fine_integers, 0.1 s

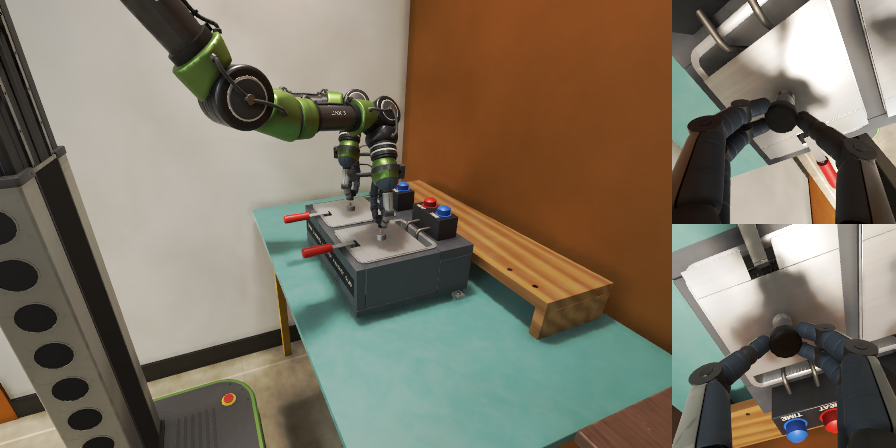R 600 -102 963, 2 8 -100, 21 97 8, 24, tips 0 -21 145, 12 20 146, -12 20 146. L 598 97 964, 5 7 -100, -58 -81 -9, 24, tips 0 20 145, 12 -22 146, -12 -21 146. Base. Camera 230 -802 1321, 30 85 -43, 94 -35 -3
59989,-10202,96321,3379,31082,1271,2423,0,-2141,14452,1151,2006,14616,-1151,1978,14614,59833,9735,96400,-29082,9431,-380,2386,0,1980,14468,1151,-2160,14621,-1152,-2074,14619,0,0,0

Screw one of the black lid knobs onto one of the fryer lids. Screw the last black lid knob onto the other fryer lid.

59915,-10146,95731,3395,31069,1268,957,0,-541,13860,1151,796,14189,-1152,778,14190,59742,9681,95808,-29071,9426,-377,939,0,549,13952,1152,-805,14218,-1152,-730,14229,-9,0,0
